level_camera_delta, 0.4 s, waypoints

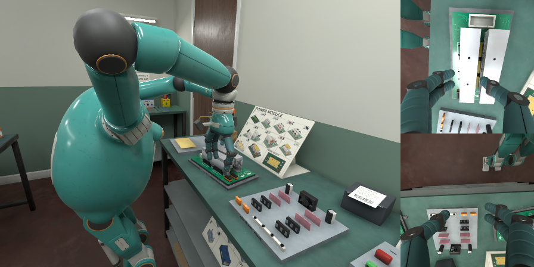R 65 261 546, 0 100 0, -42 0 91, 64, tips 0 -41 146, 12 40 147, -12 40 147. L 87 337 884, -2 100 -1, 83 2 55, 45, tips 0 32 145, 12 -31 146, -12 -31 147. Base. Camera 482, 1 31 95, 100 -2 0

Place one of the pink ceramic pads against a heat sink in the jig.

R517509506499475501501t500500500i500500500m500500500 L484496517500500500536t500522501i500478500m500478500
